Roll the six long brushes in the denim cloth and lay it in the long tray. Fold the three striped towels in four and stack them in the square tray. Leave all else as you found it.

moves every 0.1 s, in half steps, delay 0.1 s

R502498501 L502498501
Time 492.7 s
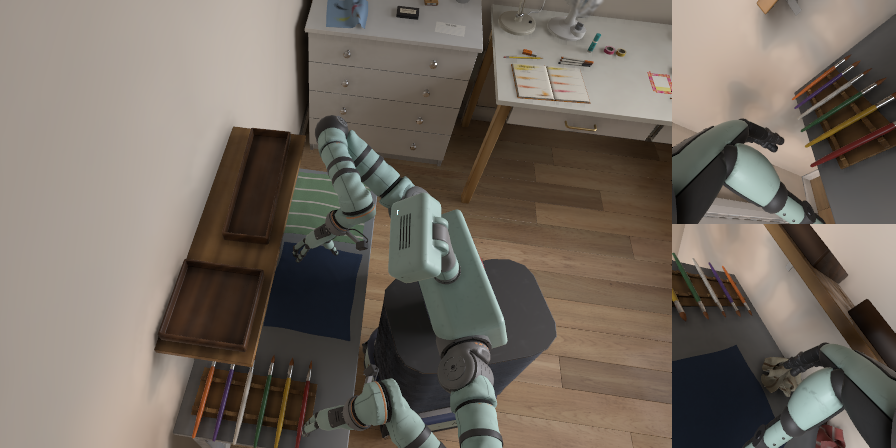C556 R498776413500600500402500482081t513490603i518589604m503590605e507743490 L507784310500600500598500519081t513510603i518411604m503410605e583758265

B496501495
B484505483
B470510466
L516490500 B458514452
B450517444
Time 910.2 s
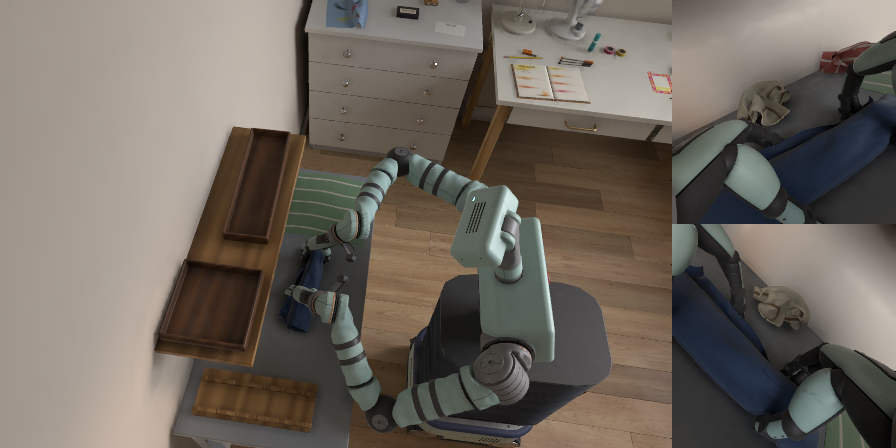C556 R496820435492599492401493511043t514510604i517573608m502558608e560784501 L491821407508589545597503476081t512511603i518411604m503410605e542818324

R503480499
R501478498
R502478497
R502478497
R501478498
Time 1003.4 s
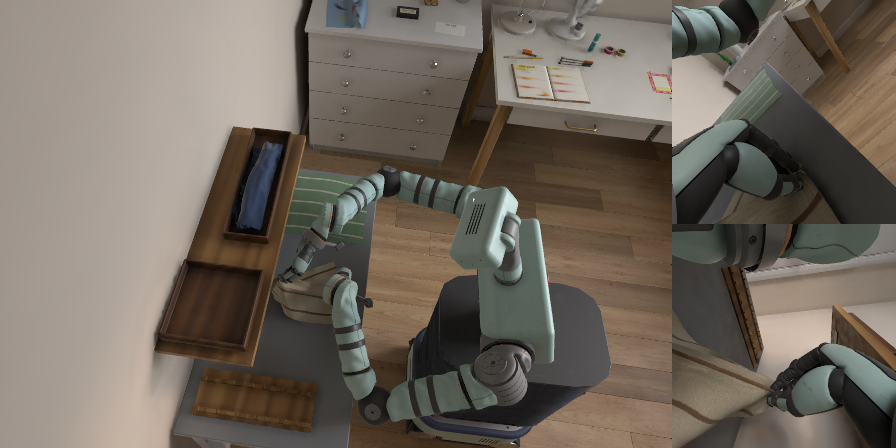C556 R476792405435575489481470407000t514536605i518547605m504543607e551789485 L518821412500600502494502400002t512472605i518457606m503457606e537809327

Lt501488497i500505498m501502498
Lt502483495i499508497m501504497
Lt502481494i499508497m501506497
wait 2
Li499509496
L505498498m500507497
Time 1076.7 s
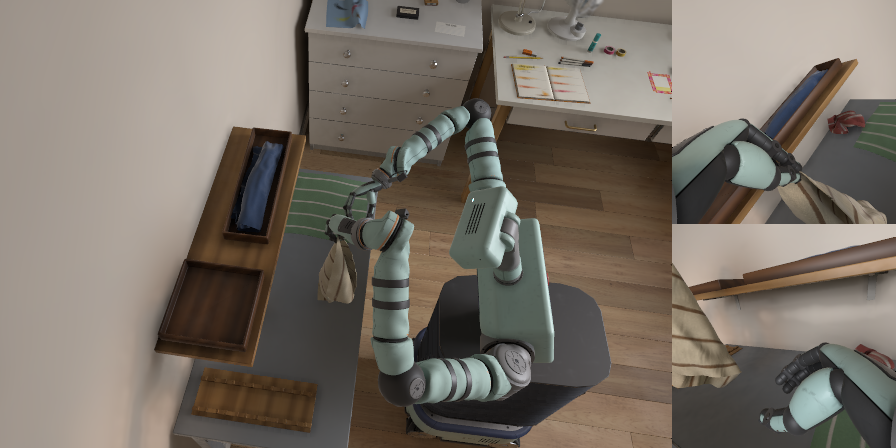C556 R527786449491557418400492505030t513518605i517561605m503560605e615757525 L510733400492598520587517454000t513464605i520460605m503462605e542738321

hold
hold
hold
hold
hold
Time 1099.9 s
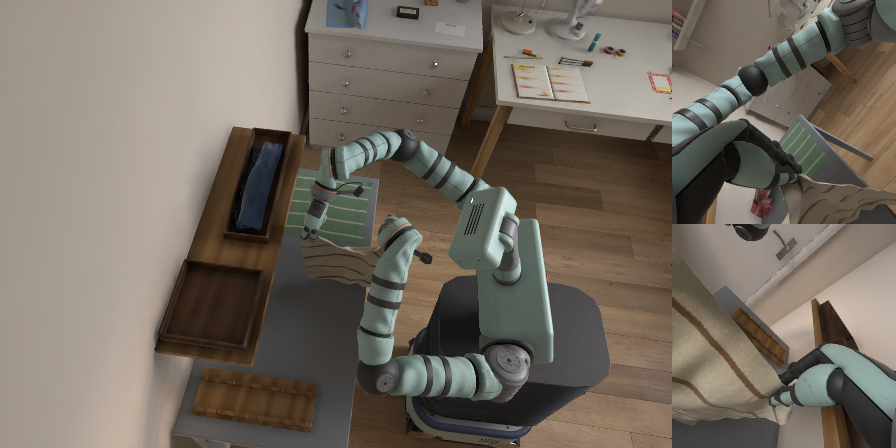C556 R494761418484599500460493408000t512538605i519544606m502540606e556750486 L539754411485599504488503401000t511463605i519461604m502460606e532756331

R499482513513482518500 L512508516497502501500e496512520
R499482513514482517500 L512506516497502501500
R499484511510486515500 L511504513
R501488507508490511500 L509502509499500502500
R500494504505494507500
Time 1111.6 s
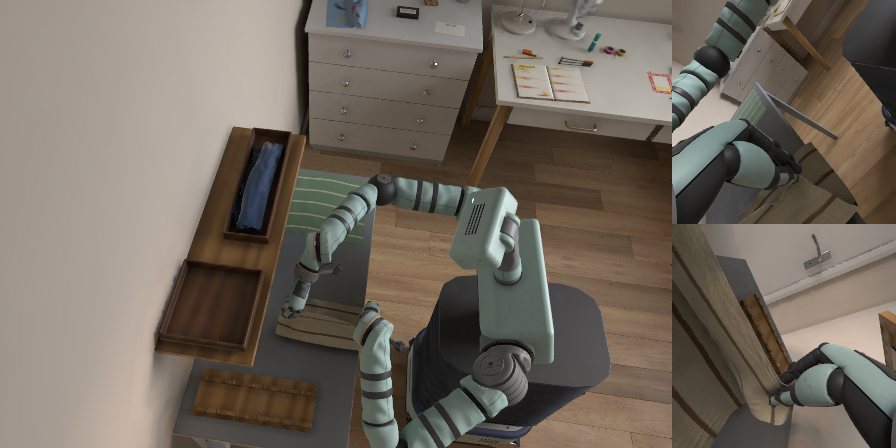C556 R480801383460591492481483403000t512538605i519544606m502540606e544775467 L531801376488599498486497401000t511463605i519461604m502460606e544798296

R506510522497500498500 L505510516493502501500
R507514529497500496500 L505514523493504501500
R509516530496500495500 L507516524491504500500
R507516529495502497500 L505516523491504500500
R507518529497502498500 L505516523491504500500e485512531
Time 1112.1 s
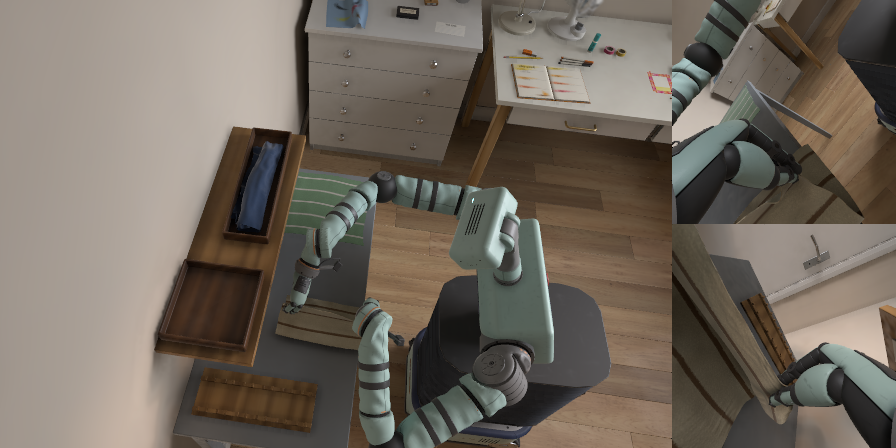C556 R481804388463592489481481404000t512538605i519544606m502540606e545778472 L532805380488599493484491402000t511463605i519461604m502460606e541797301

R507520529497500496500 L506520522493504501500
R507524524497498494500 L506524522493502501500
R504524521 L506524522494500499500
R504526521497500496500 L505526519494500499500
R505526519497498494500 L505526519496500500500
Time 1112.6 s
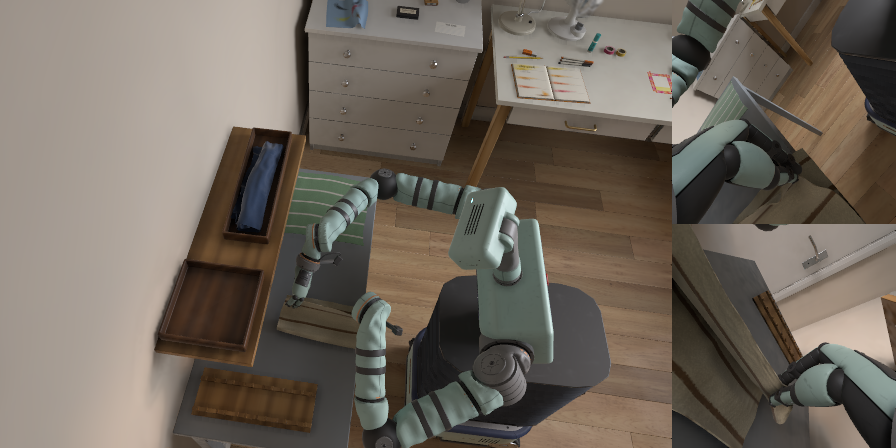C556 R482811395466593487480479404000t512538605i519544606m502540606e547784479 L532811386488598486481484403000t511463604i519461604m502460607e538800307

R505526516497498494500 L504526518496500500500
R504526514497498494500 L504526514
R503520511498498495500 L504522509
R502510505500500496500 L504510505
R502500501
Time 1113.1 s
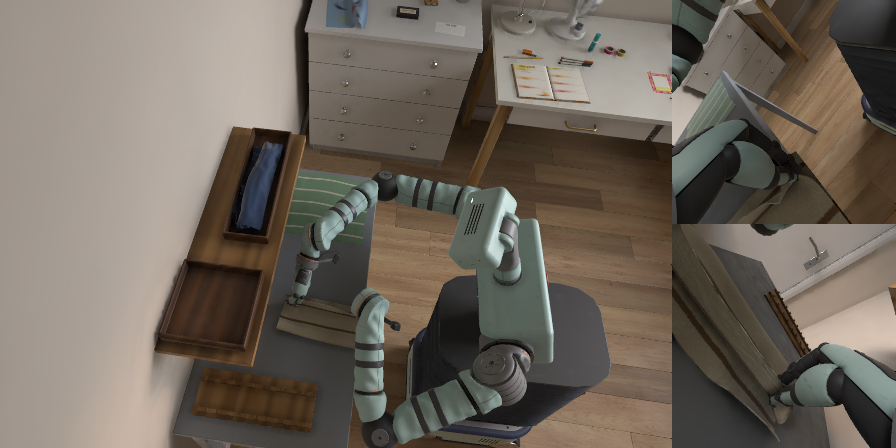C556 R483819399471594483480477405000t512538605i519544606m502540606e549789481 L533819390489598483481481404000t511463604i519461604m502460607e538804311

hold
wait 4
R503496499 L501498498
hold
hold
hold
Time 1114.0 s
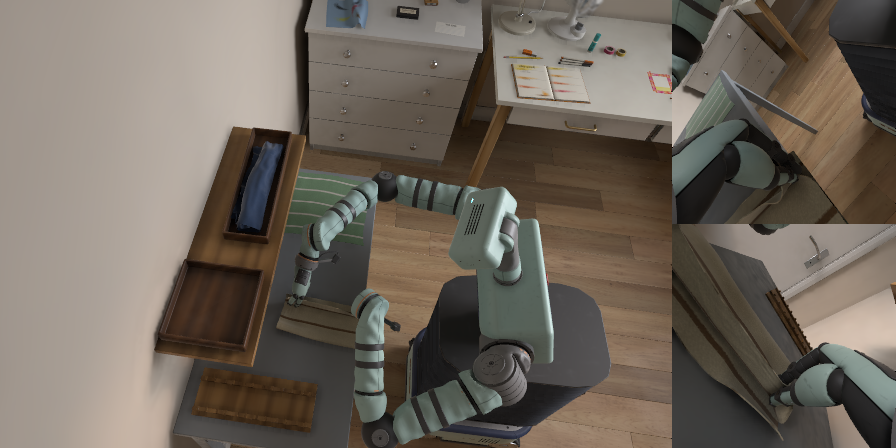C556 R483819399472595484480478405000t512538605i519544606m502540606e549789481 L533820389489598483481481404000t511463604i519461604m502460607e538804311

Rt503517493i498490496m502495497 L503498502t503485494i497508496m501505496
R503498502t502504498i498500499m501503499 L503498504t502498498i498499499m501496498
R503498504t501489500i499510500m501514500 L503496504t502512500i499487501m500486499
R503496504t501483500i499514500m501516500 L503496504t502517501i501483502m500486500
R503496506t500480499i499512499m501516500 L503496506t503519500i500482500m501486499
R504496509t500488499i499507499 L504498509t501511500i500489500m501492500
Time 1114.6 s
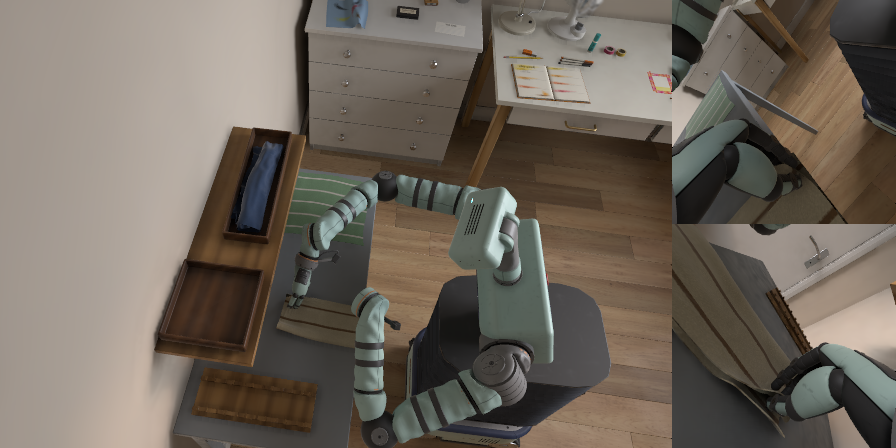C556 R483820400472595484480478405012t513528605i518554606m503552606e549789481 L533820390489598483481481404013t512473605i518448606m502447606e538804312

R505496512t500495500m500504500 L505498512t500504500i500496500m501497500
R506496515 L504496514e497510517
R506498517i500500501m500499500 L505496516t500499500i500501500
R506498517t500501500 L506496517
R506496517 L506496517
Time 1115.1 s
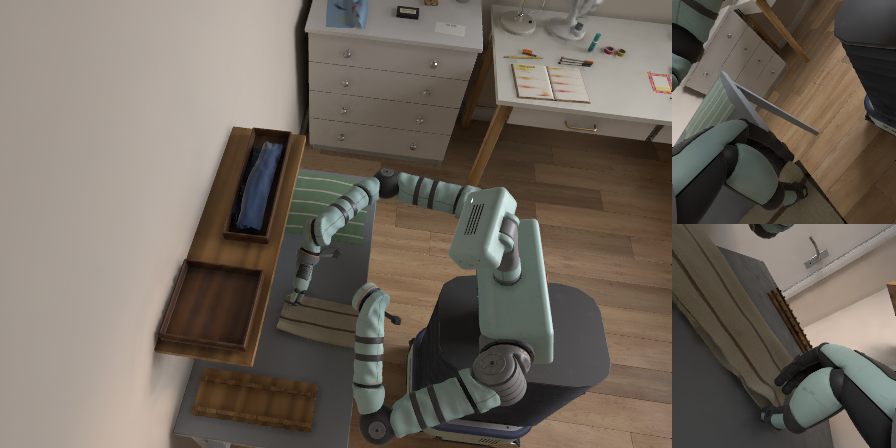C556 R484820404472595484480478405026t513520605i517559605m503558606e550790484 L534820394489598483481481404025t513480604i518442606m503442606e537805315

R506496517i500499500e504496509 L506496517
R505494516 L505494516
R504490514 L504490514
R505482512 L505484512
R505474512 L503474511
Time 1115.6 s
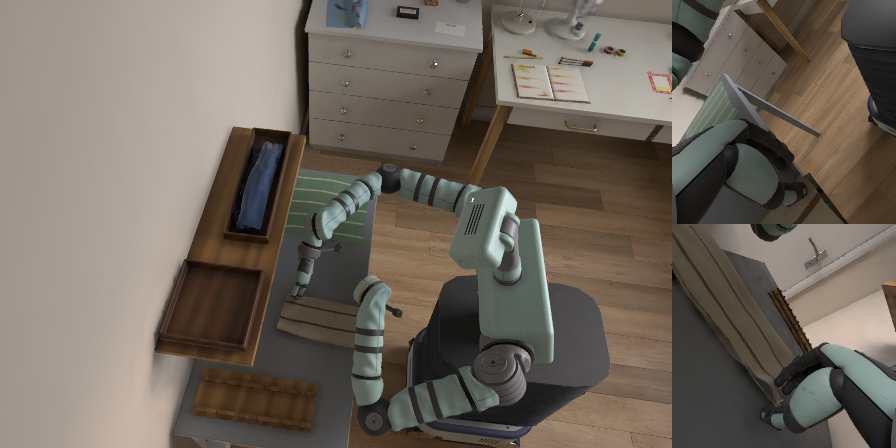C556 R484819408472595484480478405025t513521605i517558606m503558605e552789488 L535819398489598483481481404025t513479604i518442605m503442606e536804320

R504462509 L504464509
R503456506 L503456506
R503456504 L503456504
R503460502 L503462502e492480510
R504476500 L502476501
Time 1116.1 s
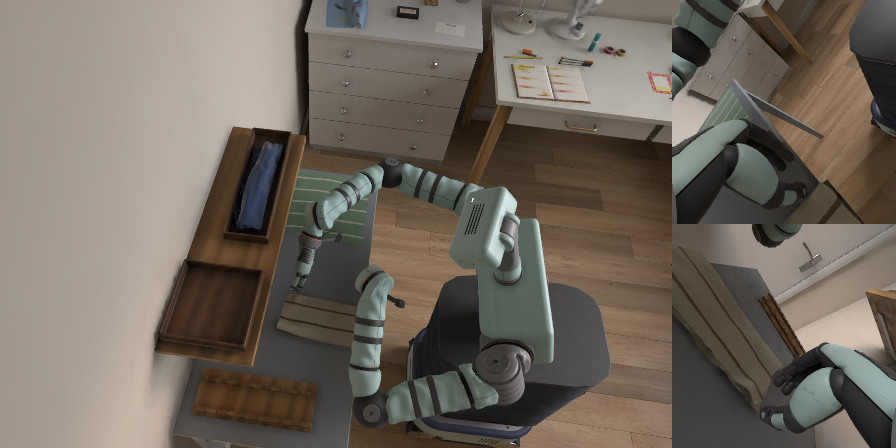C556 R485808410472595484480478405025t513521605i517558606m503558605e552783489 L535808401489598483481481404025t513479604i518442605m503442606e532794323

R503490499
hold
hold
R503498499
R503500499 L503498499
Re502498492 Le507504499
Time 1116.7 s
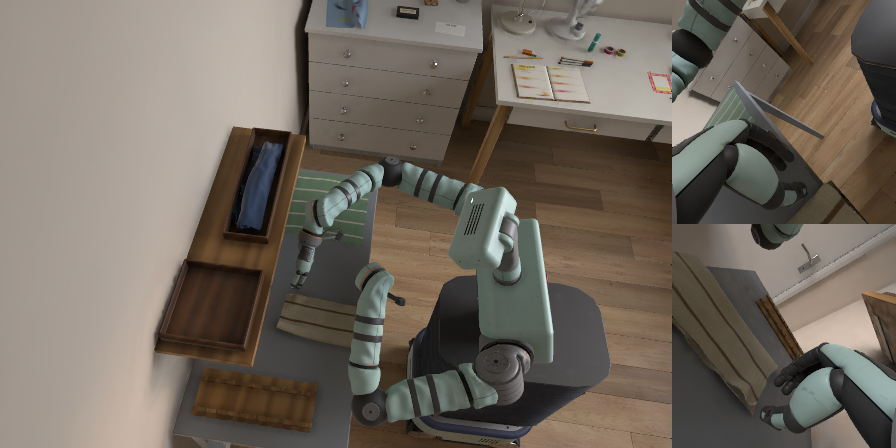C556 R485807410472595484480478405025t513521605i517558606m503558605e552782489 L535807401489598483481481404025t513479604i518442605m503442606e532794323

Re504494489 Le514504499
R503496499e507492488 L503498499e517502498
Re508492486 Le520502497
Re509490484 Le524500497
R503502499e511486481 L500500500e528498499
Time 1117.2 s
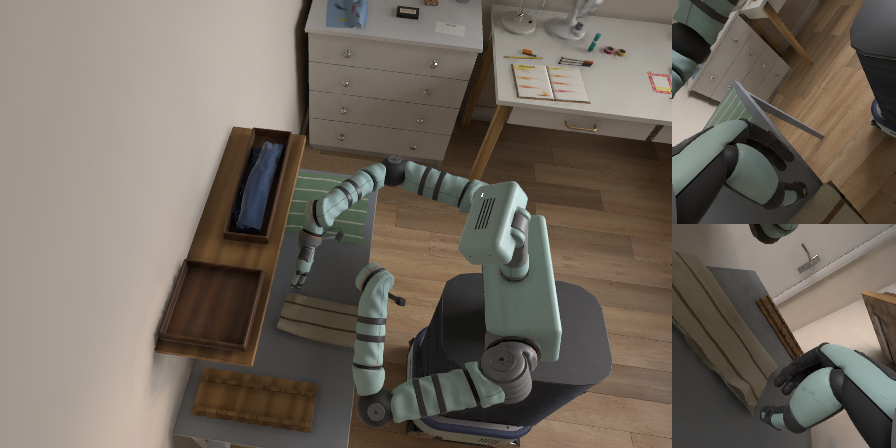C556 R485807410472595484480478405025t513521605i517558606m503558605e554780488 L535807401489598483481481404025t513479604i518442605m503442606e535793323

Re513484480 Le530498499
Re513482477 L503500499e533496498
Re514482476 Le535494499
Re515482474 Le537492500
Re514482471 Le536490502
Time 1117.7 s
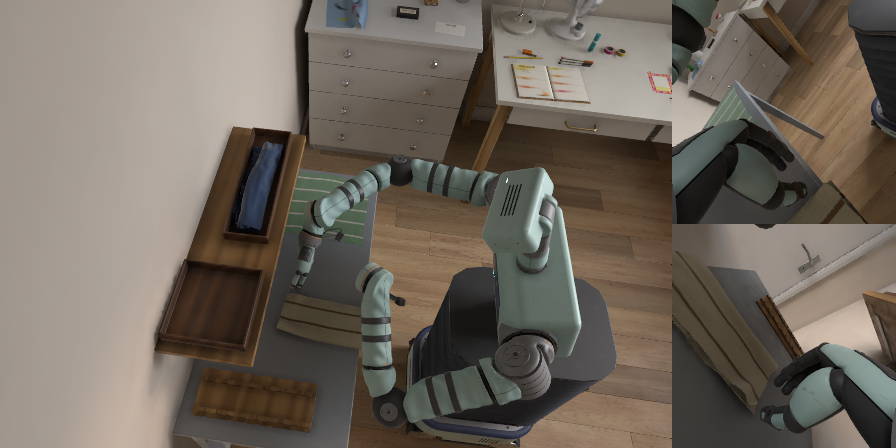C556 R485807410472595484480478405025t513521605i517558606m503558605e558774484 L535808401489598483481481404025t513479604i518442605m503442606e543791322

R503498499e514480471 Le536488502
Re513480468 Le535486503
Re514480467 Le535484503
Re514478467 Le534484505
R503496499e513476464 L503496499e532482504
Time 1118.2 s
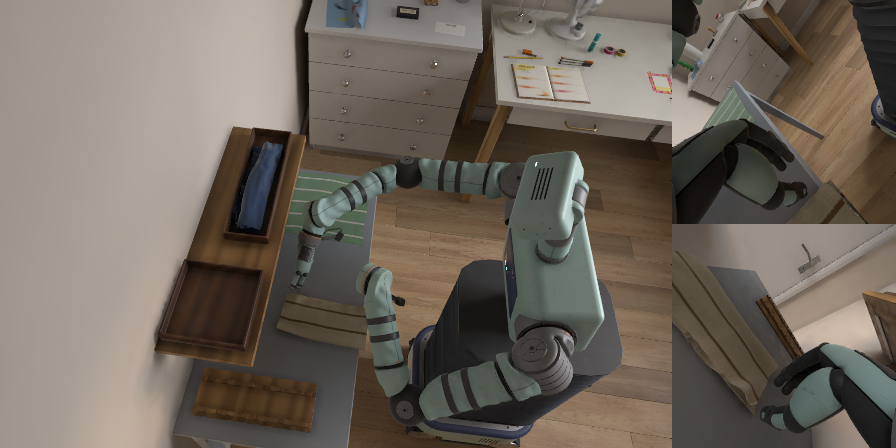C556 R485807410472595483480477405025t513521605i517558606m503558605e562768477 L535808401489598483481481404025t513479604i518442605m503442606e553787322

Re512476461 Le531480506
Re512476458 Le531480506
Re510476462 Le527482506
R504496500e507480467 Le520484504
Re505484471 Le516486504
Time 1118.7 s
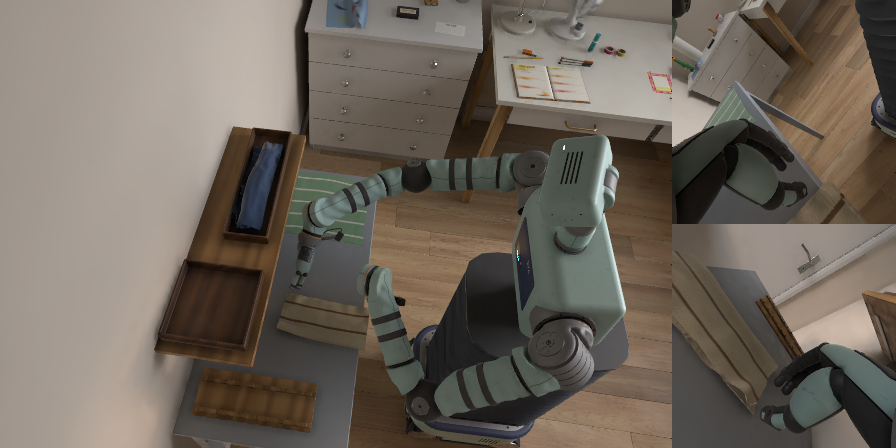C556 R485807410472595483480477405025t513521605i517558606m503558605e566761469 L535808401489598483481481404025t513479604i518442605m503442606e561781323

R503494499e503486474 L502494501e511488504
Re502488480 Le507492504
hold
hold
hold
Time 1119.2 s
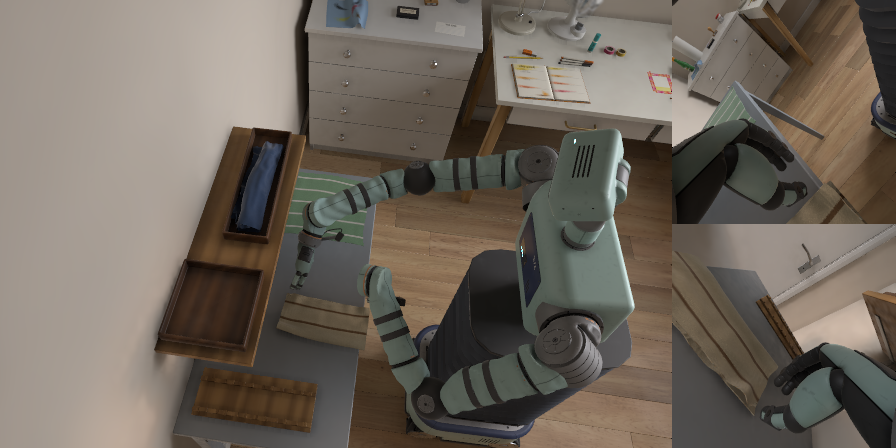C556 R485808410472595484480478405025t513521605i517558606m503558605e567758464 L535808401489598483481481404025t513479604i518442605m503442606e564778324

hold
hold
R504492500 L501494498m500499500
R511490501497504501500t500495500i500506500m500506500 L502492492504494500500t500506500i500494500m500494500
R519490503496510500500t500489500i500511500m500511500 L502492485507488499500t500511500i500489500m500489500
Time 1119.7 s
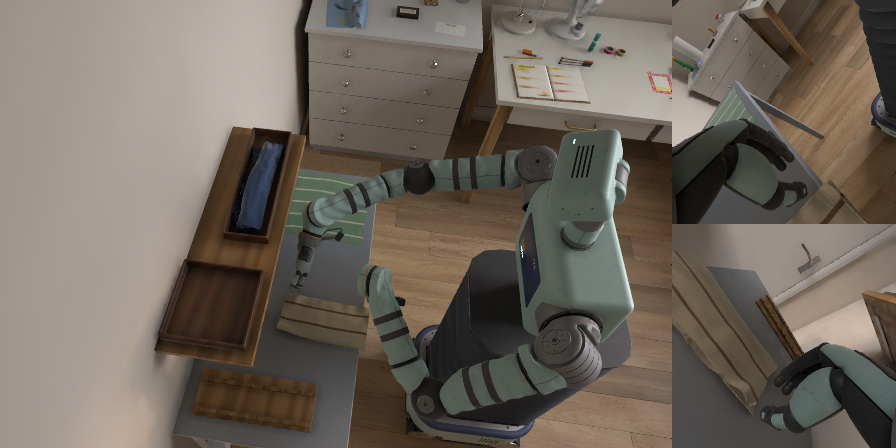C556 R485807410472595484479477405025t513521605i517558606m503558605e567758464 L535807400489598483482481403025t513479604i518442605m503442606e564778324

R529488505493516496500 L502492476510482499500
R538484505491520495500 L501490469513476498500
R544482504489524496500 L502488464515472497500
R545482505489526496500 L503488461518470496500
R547482506489526496500 L502490460518470496500
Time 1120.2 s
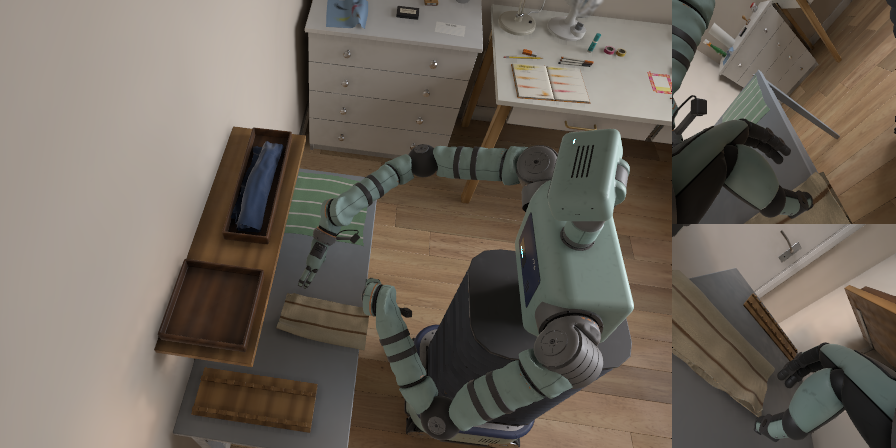C556 R494804411472594482461471412046t513510605i517568606m503568605e572759480 L535805393493600493502493400046t513490604i518431605m503431606e569782314

R548482504487526495500 L502490460516470495500e543520464
R547484501487524495500 L502492463516470495500
R547486501488524493500 L502494463518470496500
R547492498488526493500 L503496465518470496500
R544494495487526495500 L504498468517472498500
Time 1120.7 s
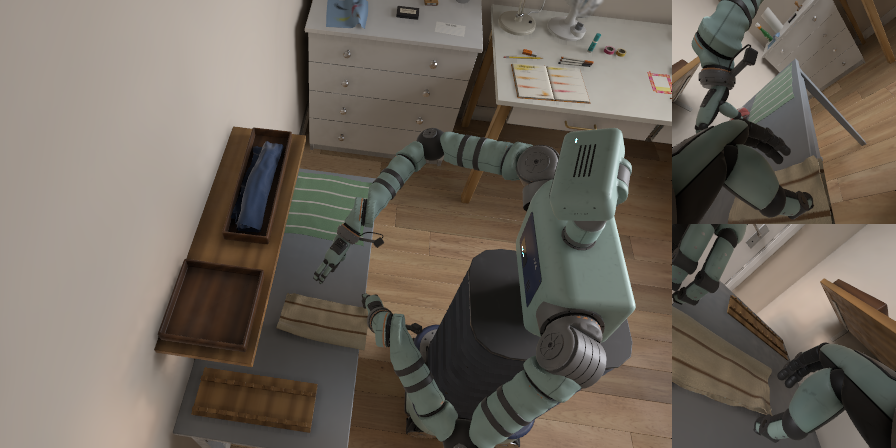C556 R506801412471593478441465428046t513510605i517569606m503569605e578756493 L535804383497600509531509405046t513490604i518431605m503431606e581788303

R547498489486524501500 L505502471519472503500
R552502485487526507500 L507504472520474509500
R553508479486526508500 L509506475522476510500
R552514476485526510500e560594469 L508508477522474510500
R551516474485524510500e566590459 L508510477521474512500
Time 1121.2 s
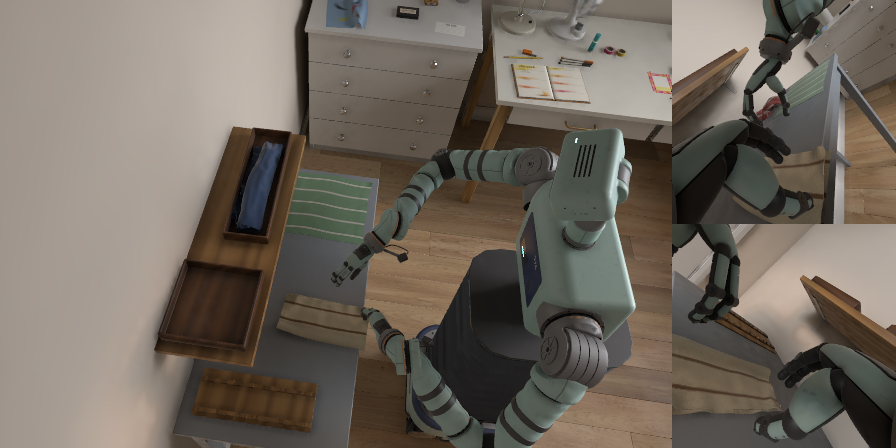C556 R519802408463589474427454449046t513510605i517569606m503569605e592777493 L536805376488596527552529420046t513490604i518431605m503431606e599795297

R550516471486524508500e573588447 L507512479521476512500
R552518472486526508500e580580439 L508512482523476513500
R552518472486526508500 L509514484523474513500
R547518473485524510500 L506514485521474512500
R540522474487524511500 L504516489521474512500
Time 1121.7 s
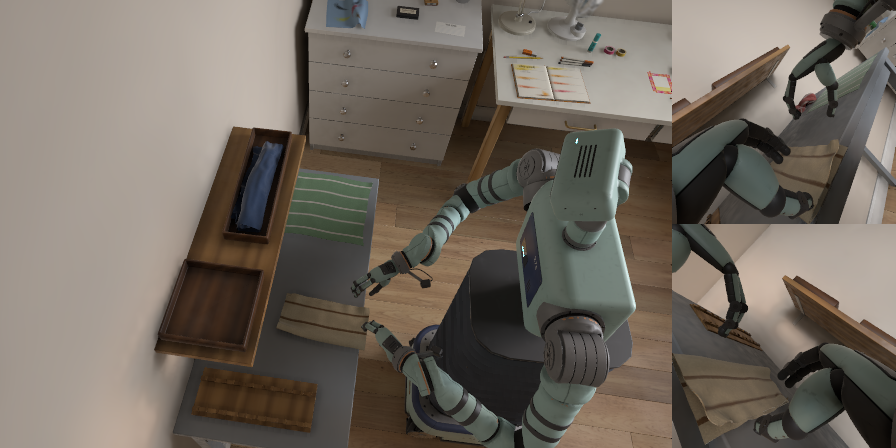C556 R532807401449582472422443474046t513510605i517569606m503569605e613800479 L537809371470586541565550443046t513490604i518431605m503431606e622803302

R532528475489524512500 L500524491520474513500
R523534474490524513500 L497532494519476515500e558512544
R509542475493520517500e553518433 L490538501515478518500e541510541
R496546477497516519500e526508448 L483540509513478518500e521506532
R494536483498512515500e507502467 L485532510510482515500e507504520
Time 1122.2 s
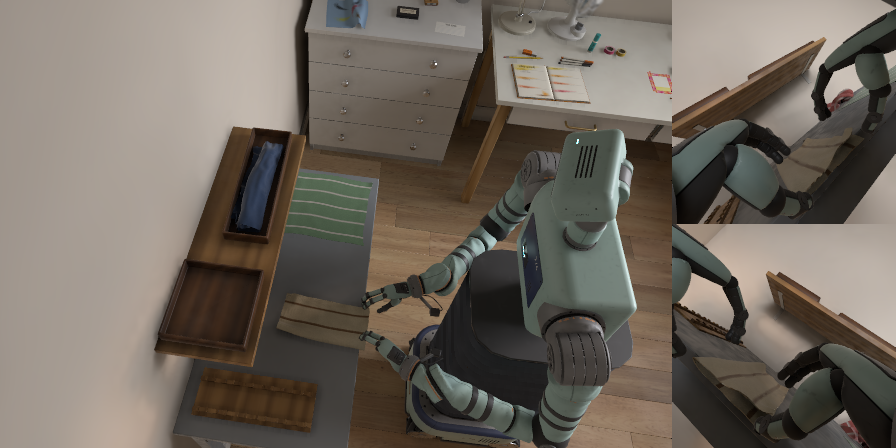C556 R537817394434572477427432497046t513510605i517569606m503569605e633810460 L535818370449573546567567468046t513490604i518431605m503431606e638807312

R495522488500508509500e499500481 L491520509506488510500
R498510495500504504500e496500491 L497508505
L501500503
hold
hold
L500496500
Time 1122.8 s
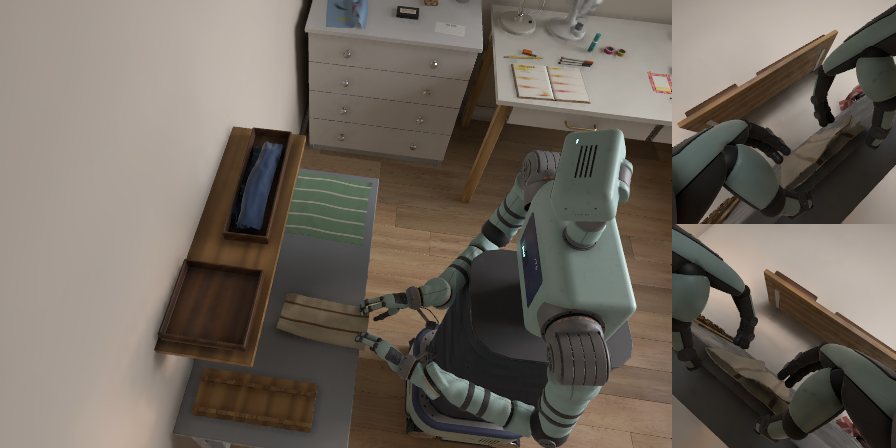C556 R536822392429568480431428501046t513510605i517569606m503569605e634810455 L533822371441568544565572475046t513490604i518431605m503431606e639807315

R496498503 L497498501
R492500502 L493500501
R492502502 L490502501
R492500502 L492502502
R490498501 L492498502
